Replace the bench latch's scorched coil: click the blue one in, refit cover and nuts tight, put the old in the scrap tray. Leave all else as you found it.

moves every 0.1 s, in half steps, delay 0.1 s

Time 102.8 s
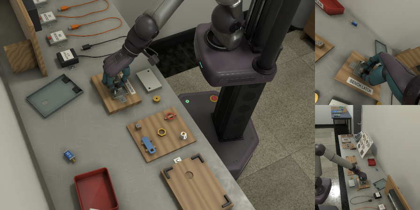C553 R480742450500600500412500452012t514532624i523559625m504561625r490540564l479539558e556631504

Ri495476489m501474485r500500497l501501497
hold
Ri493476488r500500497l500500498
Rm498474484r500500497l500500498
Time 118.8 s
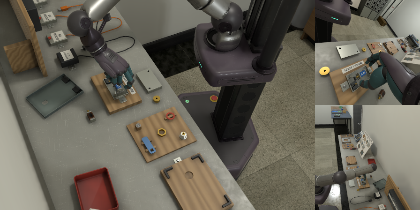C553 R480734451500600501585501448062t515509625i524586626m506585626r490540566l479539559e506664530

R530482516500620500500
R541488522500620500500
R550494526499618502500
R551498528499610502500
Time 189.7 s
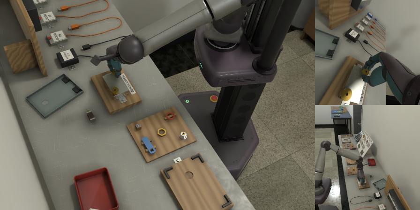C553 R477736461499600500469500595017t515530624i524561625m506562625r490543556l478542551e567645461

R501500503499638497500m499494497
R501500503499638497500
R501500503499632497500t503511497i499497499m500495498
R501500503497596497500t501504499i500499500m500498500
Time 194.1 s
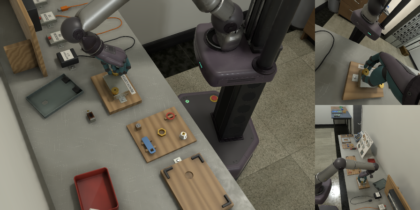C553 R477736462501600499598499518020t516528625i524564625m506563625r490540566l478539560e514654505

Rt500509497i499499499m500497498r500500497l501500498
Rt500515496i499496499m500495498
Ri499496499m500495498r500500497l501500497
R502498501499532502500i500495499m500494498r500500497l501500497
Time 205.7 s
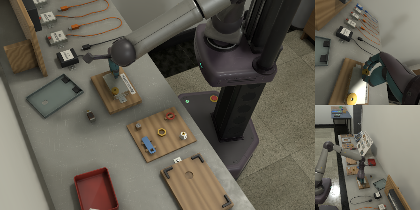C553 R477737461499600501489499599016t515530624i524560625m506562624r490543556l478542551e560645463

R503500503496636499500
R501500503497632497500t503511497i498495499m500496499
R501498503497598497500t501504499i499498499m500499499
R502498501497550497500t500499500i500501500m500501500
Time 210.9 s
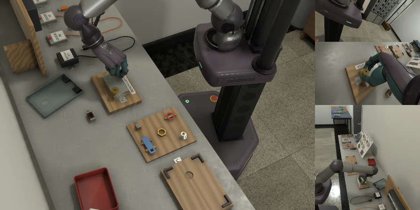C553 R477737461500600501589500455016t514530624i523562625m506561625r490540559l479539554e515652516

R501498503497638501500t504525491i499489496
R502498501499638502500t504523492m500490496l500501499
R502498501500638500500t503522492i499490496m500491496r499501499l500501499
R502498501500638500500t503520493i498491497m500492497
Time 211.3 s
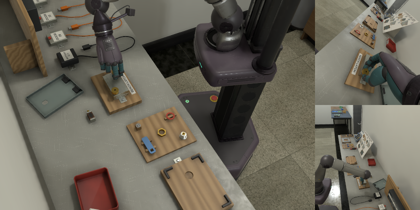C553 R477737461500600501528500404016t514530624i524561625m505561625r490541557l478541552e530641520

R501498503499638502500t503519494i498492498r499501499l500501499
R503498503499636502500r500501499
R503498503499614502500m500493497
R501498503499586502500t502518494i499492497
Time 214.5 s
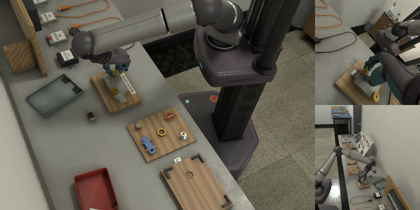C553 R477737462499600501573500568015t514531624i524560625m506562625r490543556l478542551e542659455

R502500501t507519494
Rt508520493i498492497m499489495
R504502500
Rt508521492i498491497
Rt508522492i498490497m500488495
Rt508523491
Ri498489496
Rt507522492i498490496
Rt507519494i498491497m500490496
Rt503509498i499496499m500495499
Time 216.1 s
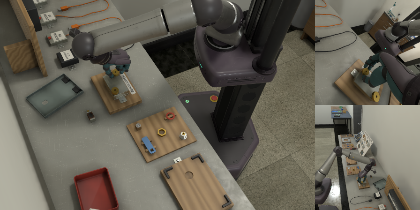C553 R477737461500600501573500568024t514527624i525566625m506567625r490542556l478542551e542659455

R501498503498498499500i500501500r500498504l501498504
Rr500499505l501499504
hold
R501498503500500500500r500501503l500501503
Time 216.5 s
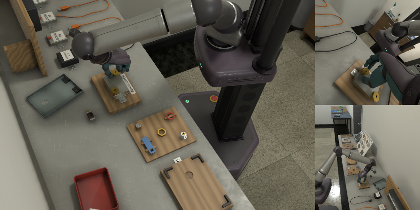C553 R477737461500600500572500569030t515524624i524569625m506569625r490540562l479539556e542659455

R501498503500488500500r500500502l500500502
R501498503500448500500m501500500r500500501
R504498501500408500500
R504498501500380500500
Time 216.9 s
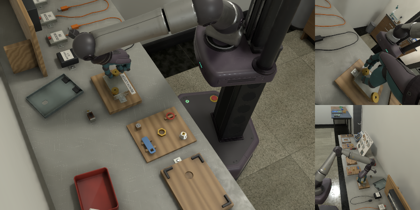C553 R477737461500600500565500576029t515525624i524569625m506569625r490540566l479539560e543658455

R504498501500370500500t500504500i500497500m500495500
R501498503502368501500
R501498503502380501500m500495500
R502500501502420501500t500503500i500497500m500496500
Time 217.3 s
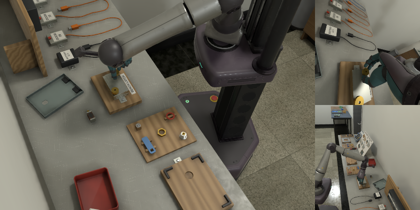C553 R477737461500600500498500600024t515527624i524567625m507566625r490540566l479539560e557649460

R502500501499460502500m500497500
Rt500498500i500497500
Rt500500501m500499500
R502498501500500500500t501511497i499497499m499494497r500500499l500500499
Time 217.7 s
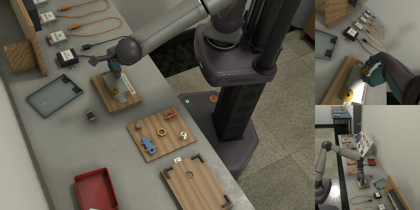C553 R477737461500600500463500593020t515528624i524564625m507563626r490540566l479539560e563643465

R502498501t502522493i498492497m499489495r500500497l501500497
Rt503527489i498489496m499486494
Rt502520493i499491497m500489495r500500497l501501497
Rt500516495i499493498m500490496r500500497l501501497
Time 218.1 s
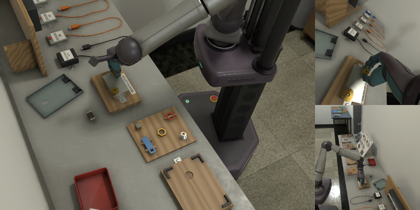C553 R477737461500600500463500593016t516531624i523563624m506563625r490540563l479539557e563643465

Rt500515495
R500496504r500500497l500500498
Rr500500497l500500498
hold
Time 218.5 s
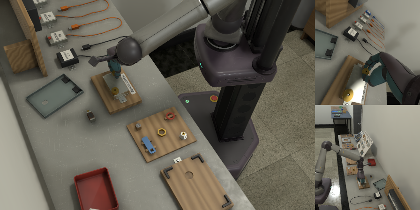C553 R477737461500600500463500593016t516531624i524563624m506562625r490540560l479540554e563643465

R502496505r500501498l500501498
hold
Rt500519494i499493498m500490496
R500496504500502500500t500523492i499491497m499488495r499501499l500501499
R500496504500532500500t500525490i498490496m499487494
R500496504500576500500i498490497
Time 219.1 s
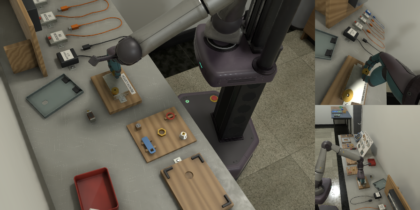C553 R477737461500600500463500593016t516530624i524562624m506562625r490541557l479541552e563643465

R500496504500612500500t501527490i498489497m500486494r500501499
R503496503500628500500i499490497
R505496504500632500500t507526491i499492497r500502499
R506496502500632500500t510523492i498494498m499487495
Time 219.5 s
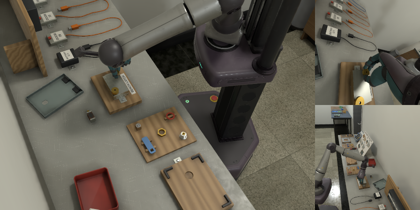C553 R477737462500600500507500600015t509531623i524560624m506562625r490542556l478542551e554652457

R506496502499602497500t514518495i498497499m499489496
R501496503499560497500t515513497i498497499m499492497
R499496504t515509498i499498499m500496498
Rt514505499i499498499m500498499
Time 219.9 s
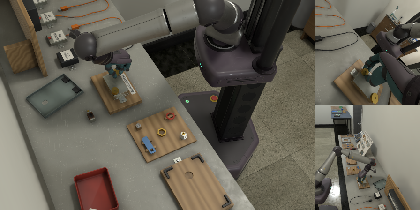C553 R478737461500600500571500571011t506533623i524562625m506559624r490543556l478542551e543659455

Rt511503500m500501500
Rt511504500i499495499
Rt507504500i499497499m500499500
R495496507499500502500t502502500i500499500m500499500
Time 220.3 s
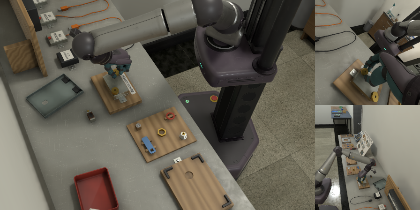C553 R478737461501600500573499568014t508532623i524563625m506559624r490543556l478542551e542659455

Rt500499500i500502500m500501500
R498498506t501497500i500504500m500503500
Rt503494500i500507500m500508500r500499501l500500501
Rt507494500i500505500m500509500r500498504l500500503
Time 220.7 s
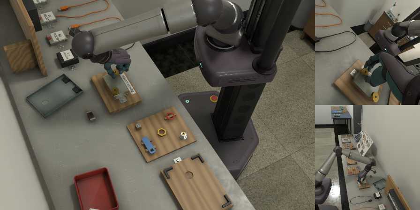C553 R477737462500600500573500568018t506529623i523564625m506561625r490543556l478542551e542659455

R501498503500498500500t508495500i500502500m500509500r500499503l500499503
R502498501t505498500m500504500r500498506l501498505
Rt502500501m500500501r500500504l500499503
Rr500500504l500500503
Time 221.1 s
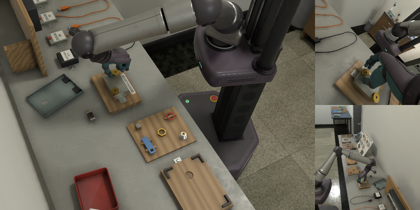C553 R477737462500600500573500569031t514524624i523569625m506571625r490541560l478540555e542659455

Rr500500502l500500502
R502500501r500500502
Rr500500502
R502500501r500500502l501500501
Rr500499501
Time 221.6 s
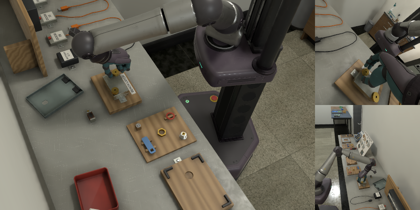C553 R477737462500600500572500569030t515524625i523569625m506569626r490541565l478540558e542659455

Rr500499501
Rl500499501
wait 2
R502484501500492500500
R501462498500478500500t500498500i500502501m500502500
R495454485500448500500
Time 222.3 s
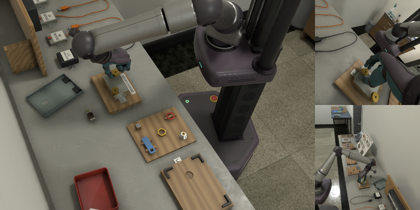C553 R477736461500600500571500571030t515524625i523569625m506569626r490540566l478539560e542659455

R487460467500418500500i500502500
R478476451500394500500
R474488440499384502500
R473496438499380502500
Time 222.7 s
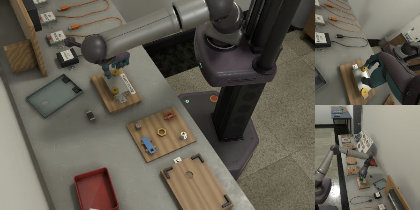C553 R475730455500600500529500596034t514522625i523571625m506571626r490540566l478539560e548655456

R472498435499380502500
R472498435502380501500
R472498435502380501500
R473498436499378502500
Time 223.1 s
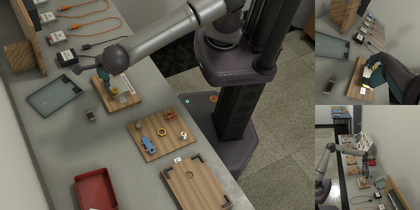C553 R469729444501600500458500591034t514522625i523571625m506571626r490540566l478539560e557650458

R473498436499378502500
R473500436497378501500
R473500436497380501500
R474508440497380501500
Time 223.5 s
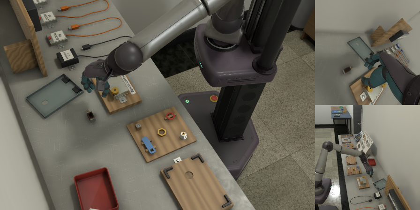C553 R464730432501600501408501539034t514522625i523571625m506571626r490540566l478539560e560643466

R477518444497380501500
R482528459497394501500
R488530476497414501500
R493524491497442503500
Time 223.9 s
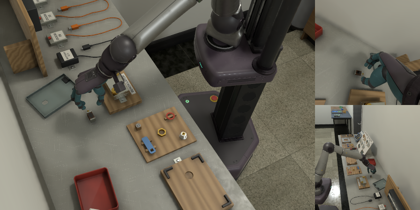C553 R460733423501600501404501472034t514522625i523571625m506571626r490540566l478539560e551640477

R498516499497466501500
R501508503497484501500
hold
hold
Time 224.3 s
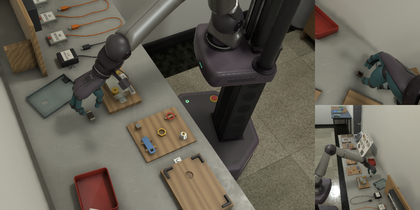C553 R460736422500600501412500453034t514522625i523571625m506571626r490540566l478539560e544640484

hold
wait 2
R501520503500498500500
R500542504500496500500
R500554504
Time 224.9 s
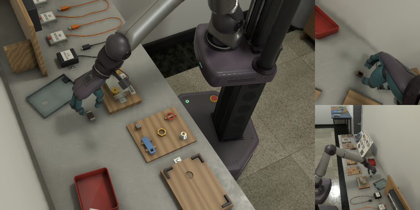C553 R460737422500600500412500452034t514522625i523571625m506571626r490540566l478539560e543640484

R500550504t501506500i500496500m500494500
R503534503
R502518501t500506500i500496501m500494500
Rt500505500i500496501m500494500
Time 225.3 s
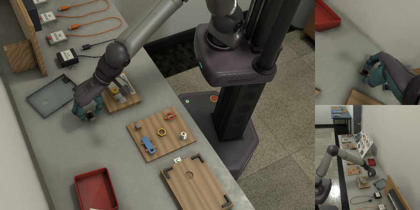C553 R460746422500600500413500451026t515526625i523568625m506567626r490540566l478539560e540642481

R501502503t500504500i500495500m500494500
Rt500504500i500493500m500494500
Rt500500499i500493499m500499499
Ri500494500
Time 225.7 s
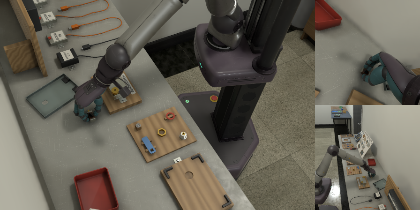C553 R460747422500600500413500451016t515531625i523563626m506561626r490540566l478539560e539643481

Rt500506499i500497499m500496499
Rt501514497i499496498m500493498r500501498l500501498
Rt502521494i499493497m499490496r500500497l501500497
Rt502521493i499492497m499490496r500500497l501501497
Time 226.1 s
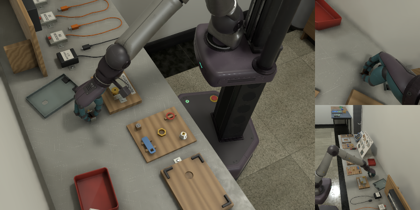C553 R460747422500600500413500451014t515530625i524560626m507560626r490540566l478539559e539643481

Ri499491497r500500497l501501497
R502482501498496499500i498491497r500500497
R502454501498494499500m500490495r500500497l500500498
R502424488500486500500r500500497l500500498
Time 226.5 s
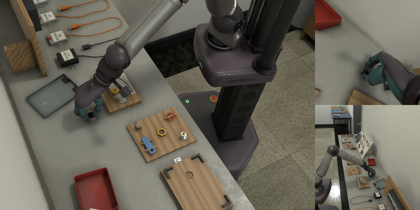C553 R460746422500600500413500450013t515532624i524560625m506560626r490540562l479540555e539642481

R509406467500478500500
R514414437500470500500t502519494r500501497l500501498
R518438408500466500500
R522466388500466500500
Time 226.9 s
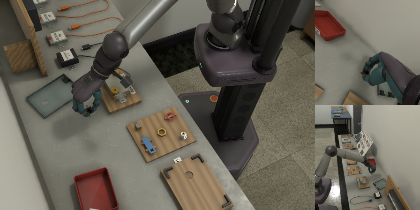C553 R461733417500600500419500441013t515532624i523560625m507559625r490540559l479540553e540640487

R525484381500466500500r500501498l500501498
R526494377498466499500
R526496377498466499500
R524498376498466499500r499502499
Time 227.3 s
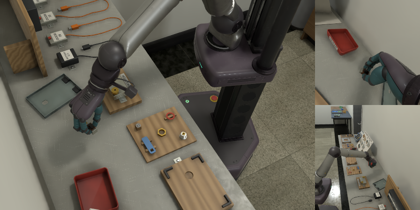C553 R464729396500600501433501425013t515532624i523560625m507559625r490542556l478542551e534645482

R524498376499466502500
R527498375499466502500
R526498377497466501500
R523502391498470499500
